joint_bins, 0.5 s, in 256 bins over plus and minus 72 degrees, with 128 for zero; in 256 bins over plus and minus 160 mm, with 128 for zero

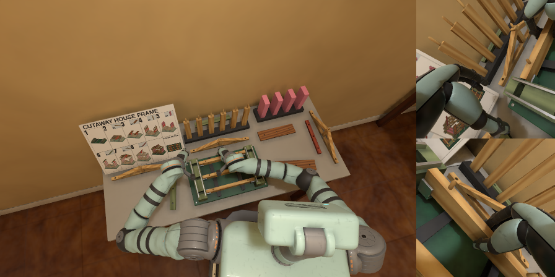R joints 64 0 -70 78 47 -86 89, 431 179 58, -2 1 -100, 90 44 -1, 8, tips 14 31 106, 18 53 106, 4 51 106. L joints -7 56 6 134 67 -88 55, 371 349 128, 0 0 -100, -100 5 0, 67, tips 12 0 105, 18 -79 105, 3 -79 105. Torso joints 252. Base. Camera 22 189 1175, 42 6 -91, 10 -99 -2

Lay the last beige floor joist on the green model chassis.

127 128 127 127 127 130 127 0 128 128 128 128 128 128 128 128 128 128 128 128 128 128 128 128 211 128 128 128 128 128 128 128 128 128 128 128 128 128
